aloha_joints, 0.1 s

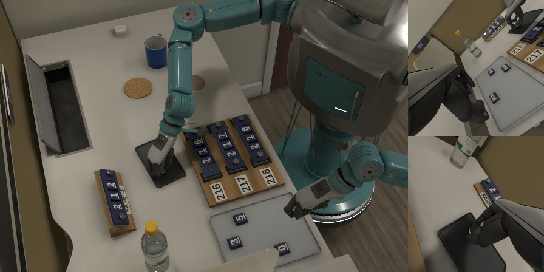R joints 102 42 -101 84 56 -51 58, 683 -243 19, 0 0 -100, 100 0 0, 6, tips 15 32 125, 16 61 126, 6 43 75. L joints 95 49 -67 105 71 -72 24, 600 188 158, 0 0 -100, -87 50 0, 22, tips 16 -21 107, 16 -73 108, 7 -44 74. Torso joints 154. Base. Camera 1214 386 1228, -46 -40 -79, -66 75 0
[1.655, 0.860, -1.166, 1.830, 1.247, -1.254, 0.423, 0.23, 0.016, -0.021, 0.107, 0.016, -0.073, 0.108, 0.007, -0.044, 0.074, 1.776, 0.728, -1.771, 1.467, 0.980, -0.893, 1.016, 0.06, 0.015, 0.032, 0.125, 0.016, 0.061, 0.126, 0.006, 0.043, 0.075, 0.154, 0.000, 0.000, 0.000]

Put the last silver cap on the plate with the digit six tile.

[1.656, 0.860, -1.166, 1.831, 1.247, -1.254, 0.423, 0.23, 0.016, -0.021, 0.107, 0.016, -0.072, 0.108, 0.007, -0.044, 0.073, 1.799, 0.737, -1.759, 1.488, 1.000, -0.921, 1.004, 0.00, 0.016, 0.044, 0.121, 0.017, 0.051, 0.122, 0.006, 0.043, 0.072, 0.154, 0.000, 0.000, 0.000]
